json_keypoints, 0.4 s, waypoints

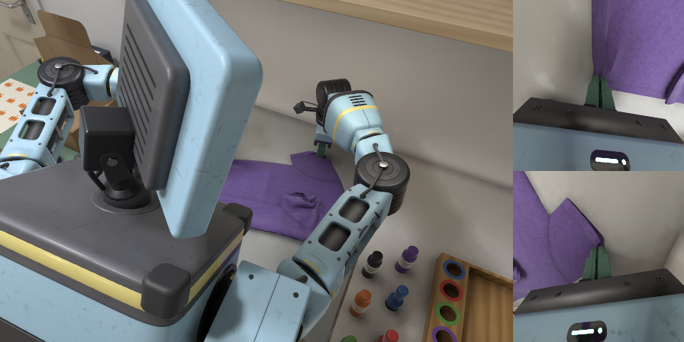R 652 -201 19, -1 0 -100, 99 13 -1, 2. L 505 99 16, 1 -1 -100, -99 -12 0, 3. Base. Camera -100 -296 743, 62 25 -74, 39 -92 2
{"right": {"points": [653.0, -200.5, 139.1, 641.5, -202.0, 19.2, 663.0, -199.1, 19.0]}, "left": {"points": [503.9, 100.2, 135.9, 493.3, 97.5, 15.9, 515.7, 100.3, 16.0]}, "base": [0.0, 0.0, 0.000]}

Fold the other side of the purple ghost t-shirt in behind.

{"right": {"points": [641.5, -201.4, 171.7, 630.9, -202.9, 51.8, 650.7, -200.2, 51.7]}, "left": {"points": [501.8, 100.2, 143.6, 492.4, 97.7, 23.6, 512.2, 100.2, 23.7]}, "base": [0.1, 0.0, 0.000]}
